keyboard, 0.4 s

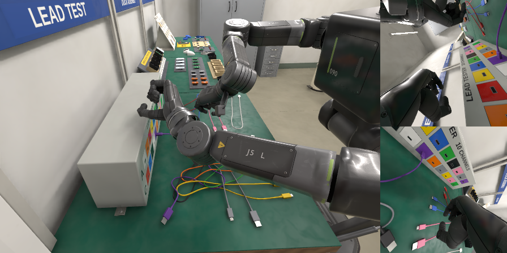R 67 375 630, 19 90 39, -88 -2 47, 6, tips 18 32 106, 18 63 108, 6 44 74, -10 40 66, -22 39 60. L -125 229 461, -92 6 38, -35 32 -88, 9, tips 18 -30 107, 18 -64 108, 6 -44 74, -10 -41 66, -21 -39 59. Base. Camera 431, -1 56 83, 100 2 0

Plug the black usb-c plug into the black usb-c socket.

R> d27 s17 k1 e15 j1 x1 L> x1
